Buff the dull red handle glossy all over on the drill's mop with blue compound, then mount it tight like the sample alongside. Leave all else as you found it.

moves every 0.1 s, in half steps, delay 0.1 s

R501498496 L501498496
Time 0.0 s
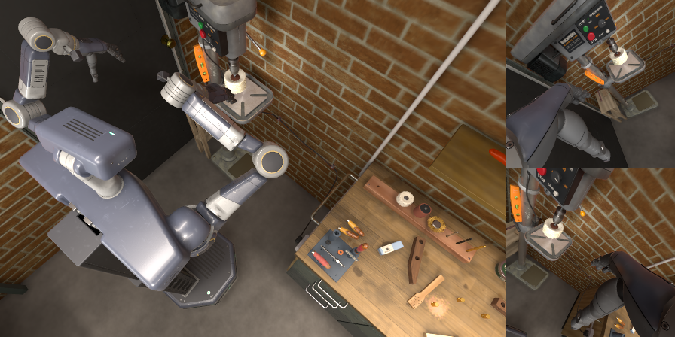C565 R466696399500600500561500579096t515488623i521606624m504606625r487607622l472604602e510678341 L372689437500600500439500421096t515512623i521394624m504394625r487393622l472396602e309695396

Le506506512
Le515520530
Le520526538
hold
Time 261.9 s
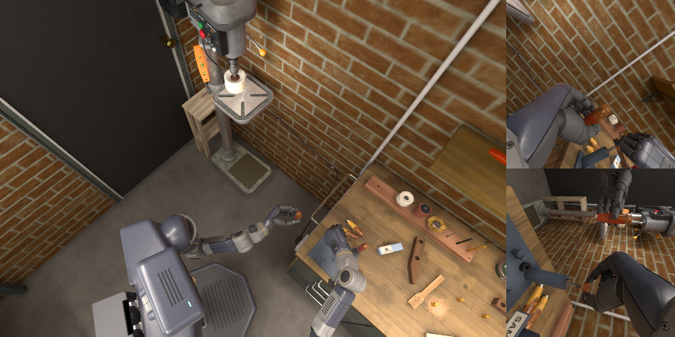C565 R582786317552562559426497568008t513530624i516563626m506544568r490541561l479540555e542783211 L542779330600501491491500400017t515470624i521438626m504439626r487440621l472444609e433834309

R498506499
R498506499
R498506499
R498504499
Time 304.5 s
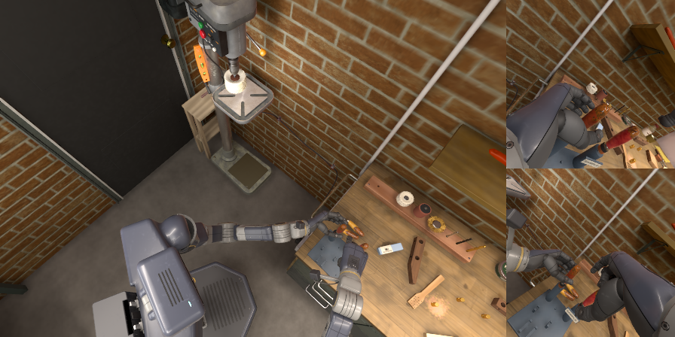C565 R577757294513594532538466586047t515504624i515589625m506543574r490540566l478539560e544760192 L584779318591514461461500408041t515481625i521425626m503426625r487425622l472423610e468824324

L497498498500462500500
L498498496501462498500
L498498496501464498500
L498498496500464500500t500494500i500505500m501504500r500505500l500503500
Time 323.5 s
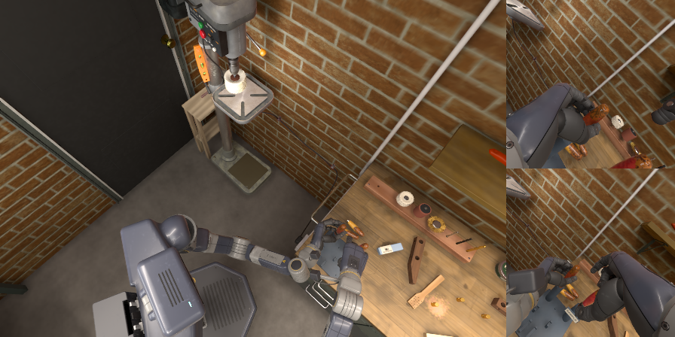C565 R577757294513594532538466586047t515504624i515589625m506543574r490540566l478539560e544760192 L583779318597514521521500402014t515469624i520440625m504439626r487438622l472443609e482817307

Lt505462481i504523490
hold
L494500501498504499500
L496500502498510499500
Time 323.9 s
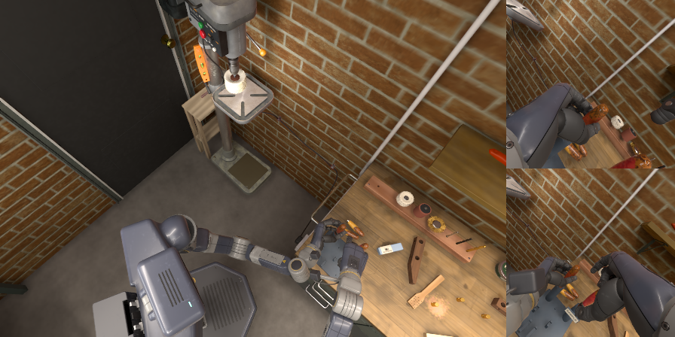C565 R577757294513594532538466586047t515504624i515589625m506543574r490540566l478539560e544760192 L584779318597514521521501402014t515468624i517440625m504439626r487438622l473444609e482817307

L496502502498518499500
L495502504498526499500
L497502505497530500500
L497502505497532500500
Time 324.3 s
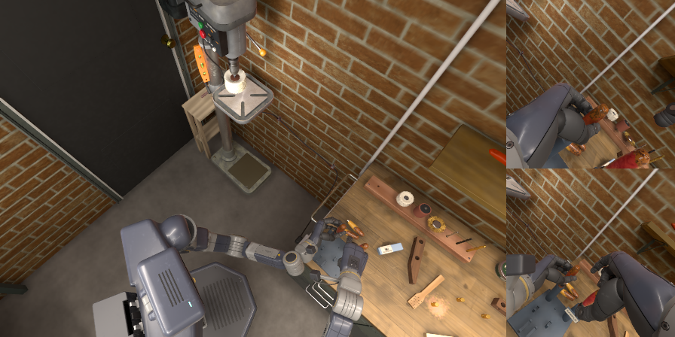C565 R577757294513594532538466586047t515504624i515589625m506543574r490540566l478539560e544760192 L584779318599514506506501400014t515469624i517440625m505439626r487438622l473444609e478820309

L498502503498534499500
L498502503498534499500
L494502505498532499500t503463482r500508497l500502499
L494502505498532499500
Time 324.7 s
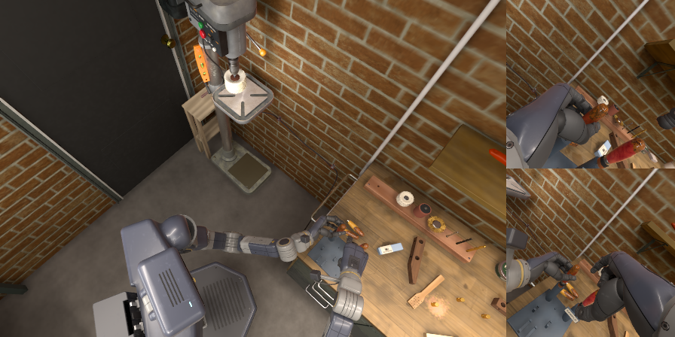C565 R577757294513594532538466586047t515504624i515589625m506543574r490540566l478539560e544760191 L584779318597514482482501402011t516467624i517442624m505440625r488439622l473444609e472823314

L494502505497532500500
L494502505497532500500
L494502505497528500500
L492500504497520500500t501471488i503518493m500509496r501505498
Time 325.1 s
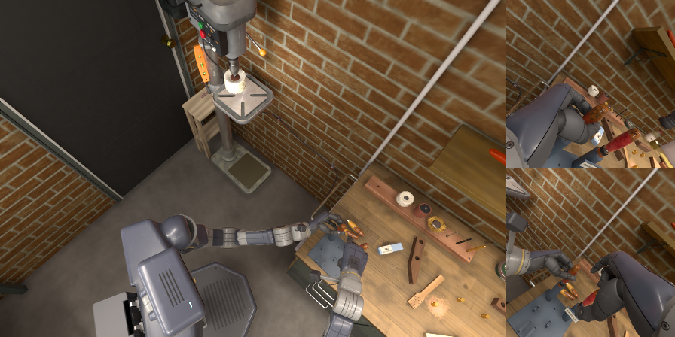C565 R577757293513594532538466586047t515504624i515589625m506543574r490540566l478539560e544760191 L585779318591514461460501408011t516467624i517442624m505441625r487439621l473446609e469824319

L492500504497512500500t500490497i501506498m500503499r500502500
L490500503498506499500t500501500i499499500m500499500r500499500l500499500
Lt499502500i498498500m500498500r500498500l499497500
Lt499502500i499497500m500497500r500497500l500497500
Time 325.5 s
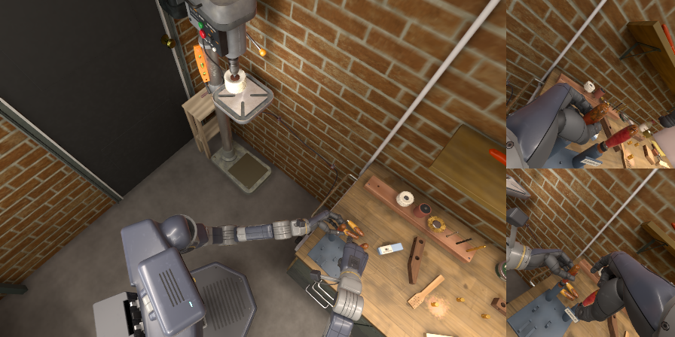C565 R577757294513594532538466586047t515504624i515589625m506543574r490540566l478539560e544760191 L584779318588514455454501411015t517470624i517440625m505439626r487438622l473446608e468824322

Lt500503499i499497499m500497499r500496500l500495500
Lt499511500i501488500m500490500r500489500l500482501
Lt499512500i503488500m500490500l499482501
Lt499507501m500492500r501493500
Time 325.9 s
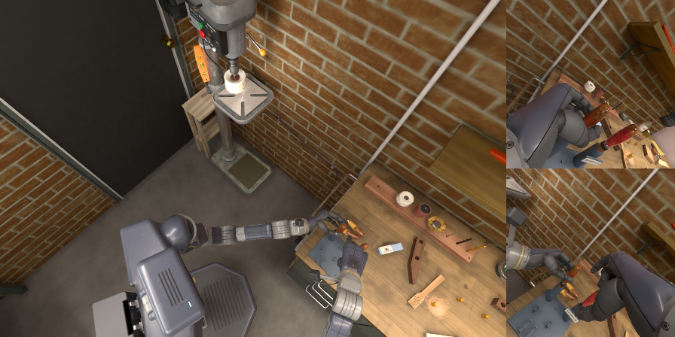C565 R577757294513594532538466586047t515504624i515589625m506543574r490540566l478539560e544760192 L583779318588514454454500411031t516477624i517432625m504431626r487429622l472433610e467825322

Ll500494500
Lt500499500i502499501
hold
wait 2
R492496494t500492500i500509500 L492498504t500508500i500492500m500492500r500492500l500493500
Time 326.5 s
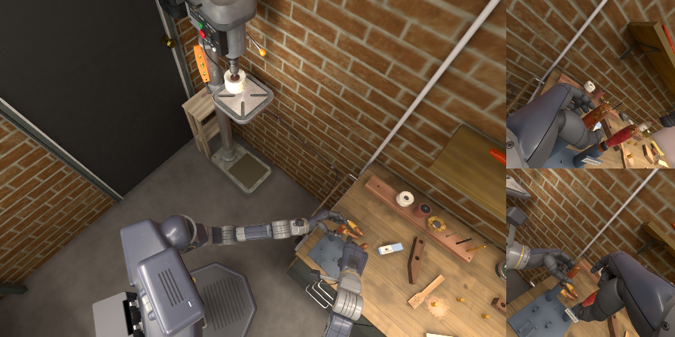C565 R577757294513594532538466586047t515504624i515589625m506543574r490540566l478539560e544760192 L584779318588514454454500411040t515481624i521426626m504426625r488425622l472423610e467825322

R485492490t500490500i500510500 L481498509t500515500i500485500m500485500r500485500l501488500
R475486480i500508500 L467498516
R466482471 L455496522
R466482469 L442492530l499497499
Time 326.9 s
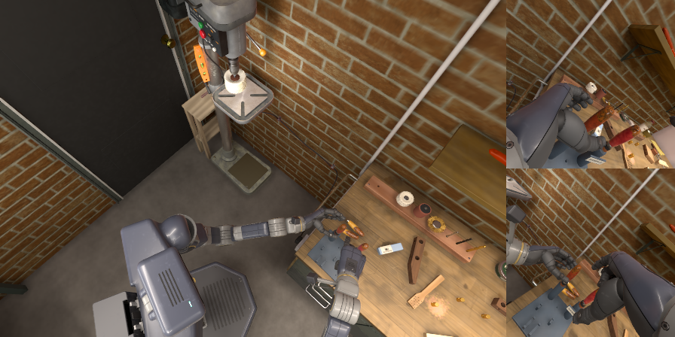C565 R574755290514594532538466586062t515494624i515599625m506543574r490540566l478539560e544760189 L579779321588514454454500411068t515494624i521412626m504412625r488411622l473411609e465826322

R470484474 L430488537
R478488482 L424482542
R487492491 L425478540
R493496495 L442482530e473504510
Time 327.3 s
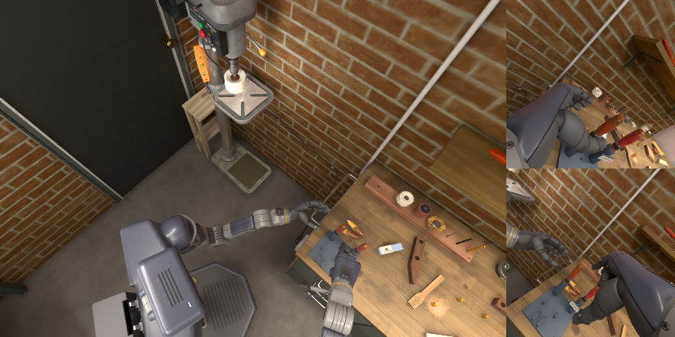C565 R568752285514594532538465586062t515494624i515599625m506543574r490540566l478539560e543760185 L564776329588514454454500411070t515496624i521411626m504411625r488410622l472409608e456829322

L463490518
L481496509
R497500500
hold
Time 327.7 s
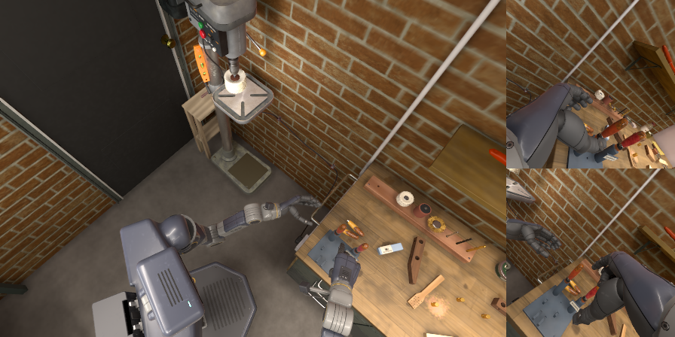C565 R568752285513594532538466586062t515494624i515599625m506543574r490540566l478539560e542759184 L557774332588514454454500411070t515496624i521411626m504411625r488410622l472409608e452830323

hold
hold
hold
hold
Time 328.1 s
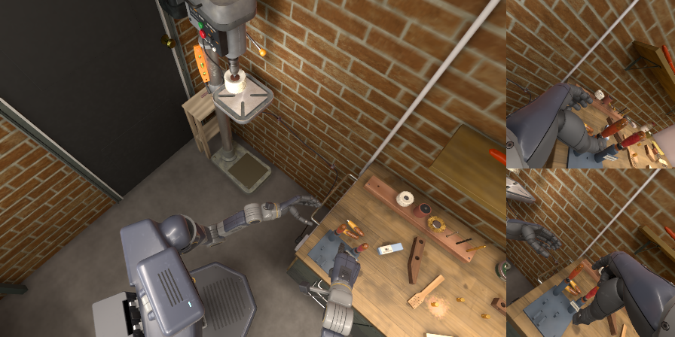C565 R568752285513594532538466586062t515494624i515599625m506543574r490540566l478539560e542759184 L557774332588514454454500411070t515496624i521411626m504411625r488410622l472409608e452830323

hold
hold
hold
hold
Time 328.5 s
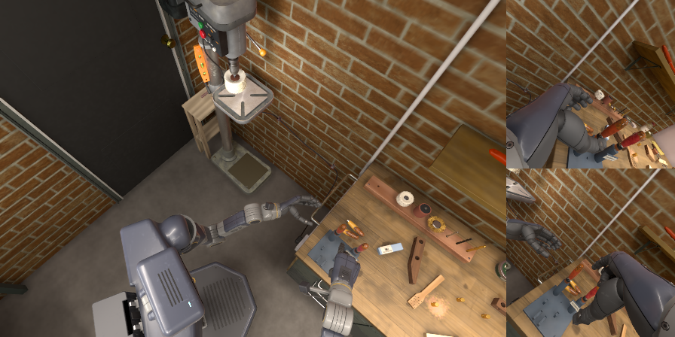C565 R568752285513594532538466586062t515494624i515599625m506543574r490540566l478539560e542759184 L557774332588514454454500411070t515496624i521411626m504411625r488410622l472409608e452830323

done
